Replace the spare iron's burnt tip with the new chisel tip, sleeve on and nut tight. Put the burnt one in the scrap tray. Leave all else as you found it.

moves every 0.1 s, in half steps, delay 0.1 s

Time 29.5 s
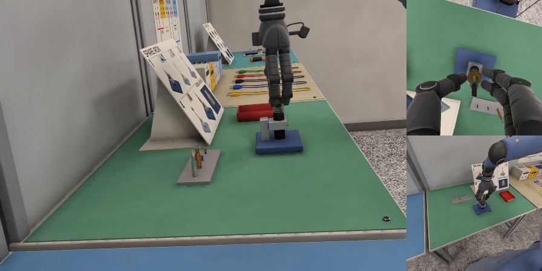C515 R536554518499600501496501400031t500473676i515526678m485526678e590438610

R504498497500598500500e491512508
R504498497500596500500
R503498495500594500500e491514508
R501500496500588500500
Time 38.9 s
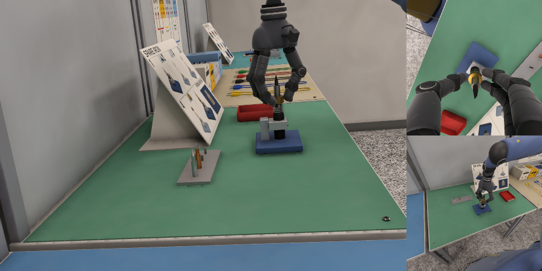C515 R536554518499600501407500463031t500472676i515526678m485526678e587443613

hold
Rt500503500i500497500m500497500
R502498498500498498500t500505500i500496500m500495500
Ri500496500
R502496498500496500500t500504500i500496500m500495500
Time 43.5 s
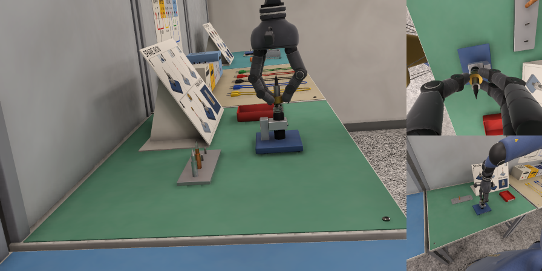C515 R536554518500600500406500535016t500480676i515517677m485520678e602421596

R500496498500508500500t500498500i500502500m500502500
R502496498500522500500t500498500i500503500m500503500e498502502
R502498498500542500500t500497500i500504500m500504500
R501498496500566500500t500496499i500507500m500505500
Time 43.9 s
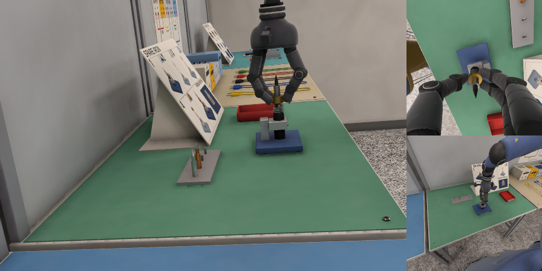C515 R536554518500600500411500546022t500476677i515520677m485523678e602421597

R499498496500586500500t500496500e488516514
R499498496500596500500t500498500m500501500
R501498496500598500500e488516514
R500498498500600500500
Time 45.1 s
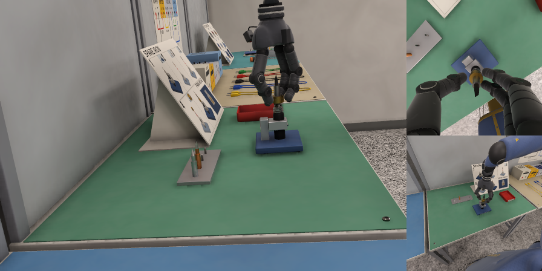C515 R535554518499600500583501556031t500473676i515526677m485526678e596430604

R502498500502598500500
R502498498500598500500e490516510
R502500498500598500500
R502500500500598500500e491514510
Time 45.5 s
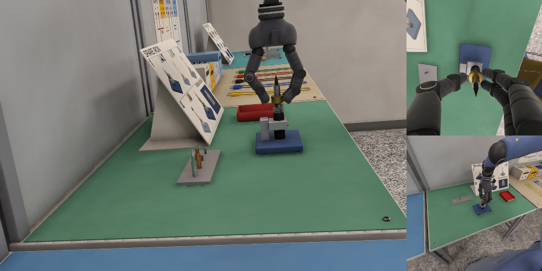C515 R535554518499600500599501487031t500473676i515526677m485526678e594433607

R502498500500598500500
R504496499500596500500
R504498499500598500500e490516510
R502498500502598500500
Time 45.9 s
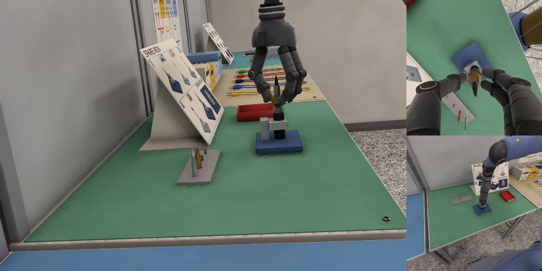C515 R535554519499600500565501424031t500473676i515526677m485526678e592436609

R502498498502596500500e491512508
R504498497500598500500
R504498497500598500500e492516512
R504498497500596500500
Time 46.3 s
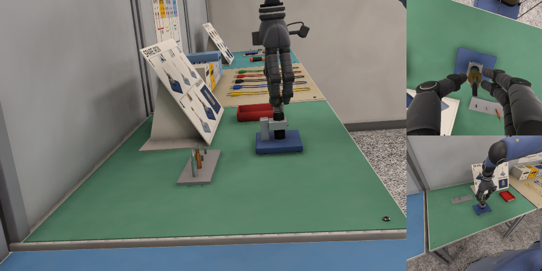C515 R536554519500600501499501400031t500473676i515526677m485526678e590438610

R503498495500598500500e491514508
R503500495500598500500
R503498495500594500500e491514508
R504498497500584500500
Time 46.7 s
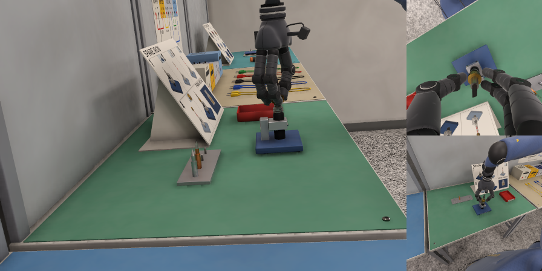C515 R536554518500600501433500425031t500473676i515526677m485526678e588441612

R502498498500564500500
R502498498500532500500
R501498496
hold
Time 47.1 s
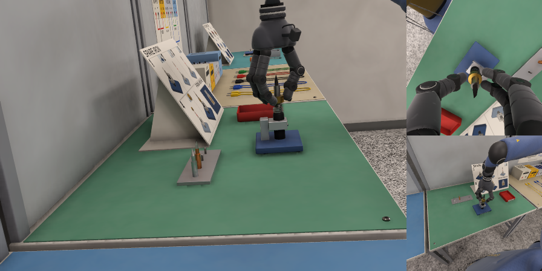C515 R536554518500600501411500455031t500473676i515526677m485526678e587443613

hold
Rt500505500i500496500m500495500
R502498498500498500500
Rm500495500
R502498498500496500500t500505500i500496500m500495500
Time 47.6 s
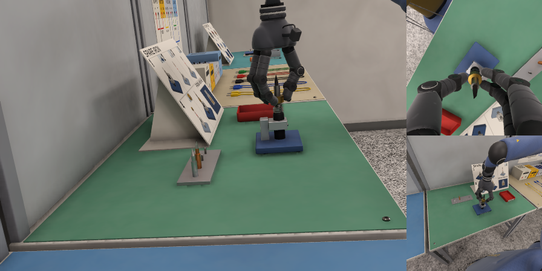C515 R536554518500600500411500454025t500476676i515523678m485523678e587443613

Rt500499500m500499500e504496499
R502498498500494502500t500499500i500496501
R501496496500480502500i500496501m500501500
R502498498500460500500i500496500
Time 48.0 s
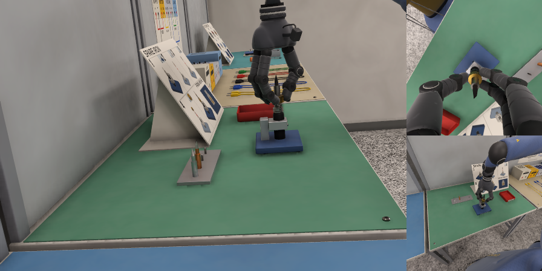C515 R536554518500600500412500452022t500476677i515520678m485521678e587442612

R500498498500434500500i500494500e506496499
R500498500500414500500i500494500
R500496500500406500500t500507498i500496498m500495498e510490496
R498498498500406500500t500516494i500489495m500488496
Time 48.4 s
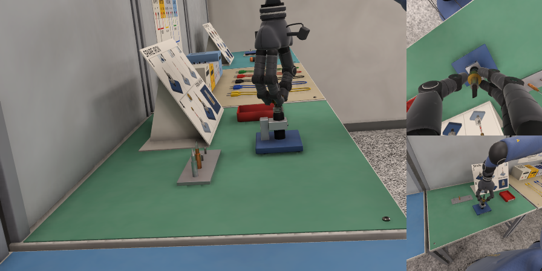C515 R536554518500600500442500418021t500476677i515517679m485522678e588441612

R498498498500404500500t500523490i500482491m500482493e507490495
R498496498500404500500t500524489i500481491
R497496496500404502500t500523490m500485494
R497496496500404502500e509488494
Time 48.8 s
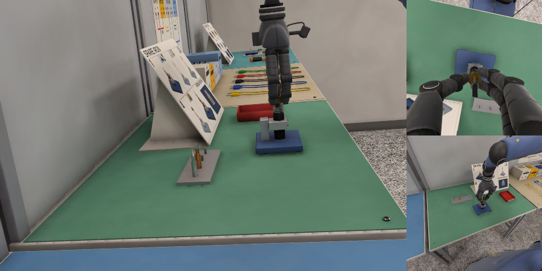C515 R536554519500600500508500400016t500479676i515516678m485518677e590438611

R497496494500406502500i500481492
R497496494500404500500e509486490
R497496494500404500500
R497496492500402502500e509488490
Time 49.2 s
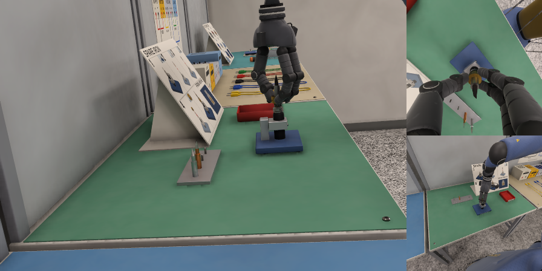C515 R536554519500600500571500429016t500479676i515516678m485518677e592436609

R497496492500402502500e511488492
R499496492500400500500e509488490
R498496490500398500500e509488492
R498496490500400500500e509488492
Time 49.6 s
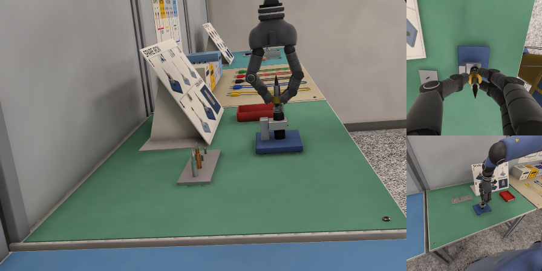C515 R535554519500600500600500495016t500479676i515516678m485518677e593433606

R500496490498398500500e511488492
R500496490498400500500t500521491i500479491m500484494e511488494
R503496491498400502500e511488494
R503496491500400502500e511488494
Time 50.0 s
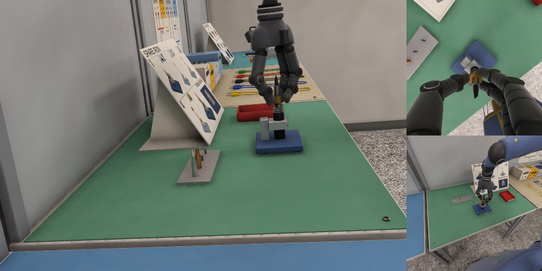C515 R535554518501600500578499563016t500480676i515517678m485519677e595429603

R503496491500400500500e509490494
R505496493498398500500e511490494
R505496493498398500500
R505496493500400500500e511488492
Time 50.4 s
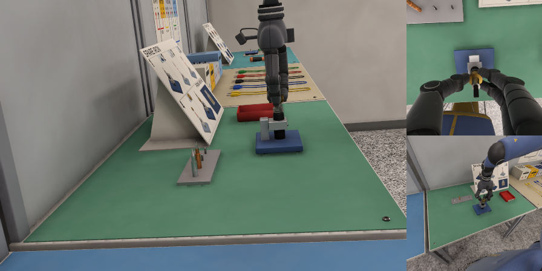C515 R535554518500600501515499599016t500480676i515517678m485519677e598426601

R503496495500400500500
R503496495498400500500e515488491
R504496497498402498500
R504496497500412500500
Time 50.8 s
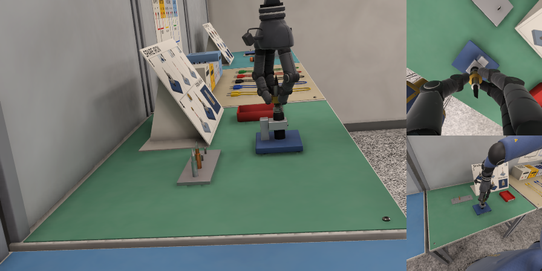C515 R536554518500600501444499583016t500480676i515517678m485519677e600423598

R504496497500428500500
R502496498500458500500e508494497
hold
R502496498500498500500
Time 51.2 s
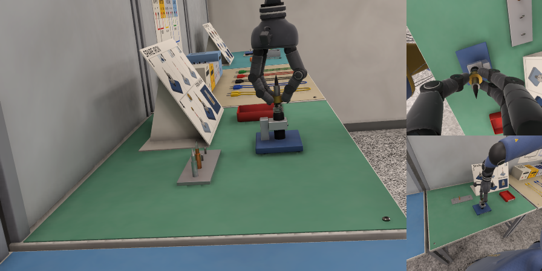C515 R536554518500600501411499545016t500480676i515517678m485519677e602421596

R502498498t500515494i500483493m500487496
Rt500514495i500484493m500488496
Rt500510497i500489496m500492498
Rt500503499i500497499m500497499
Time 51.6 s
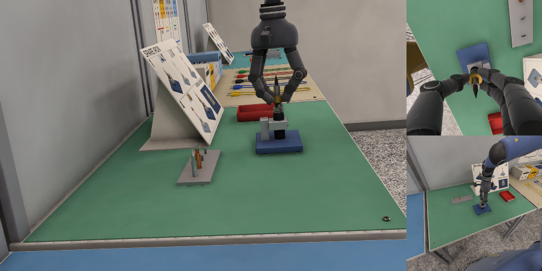C515 R536554518500600501410499544016t500479676i515517678m485519677e603421596

R501496496500498500500t500500499i500501500m500501500
Rt500499499i500502500m500502500
R502496498t500498500i500503500m500503500
R502492498500506500500t500496500i500505500m500504500
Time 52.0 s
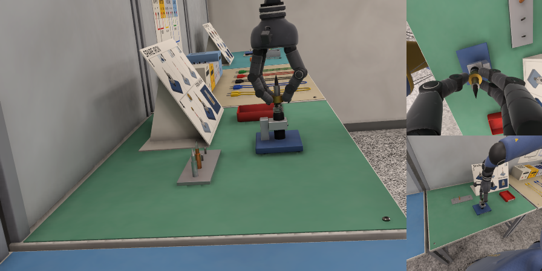C515 R536553518500600501410500543020t500477676i515519679m485521678e603421596

R502486498500516500500t500494500i500509499m500505500
R502480498500524500500t500497500i500506499
R501476496500528500500m500502500
R501474496500532500500
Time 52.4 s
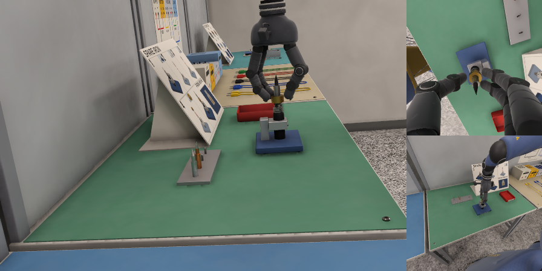C515 R536551518500600500415500552031t500472676i515526678m485526678e604421597

R501474496500536500500
R500484498502542500500e502498502
R500494498502548500500e496502503
R499498496500570500500
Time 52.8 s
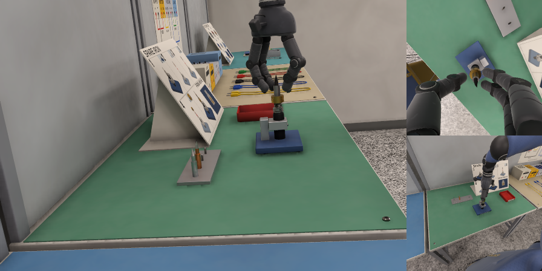C515 R536547518500600500431500573031t500473676i515526678m485526678e605420598

R499498496500590500500e487516516
R500498498500596500500
R502498498500600500500e486516515
R500498498500600500500
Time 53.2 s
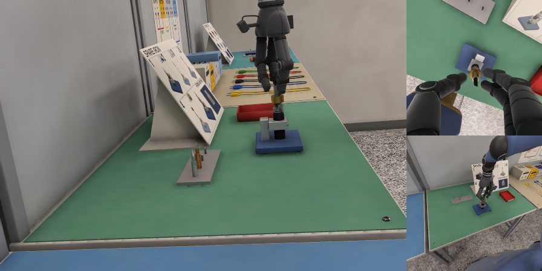C515 R535547518500600500484500599031t500473676i515526678m485526678e603423600

R500498498502598500500
R500498500502600500500e488518514
R500498500500598500500
R500498500500598500500e491516516
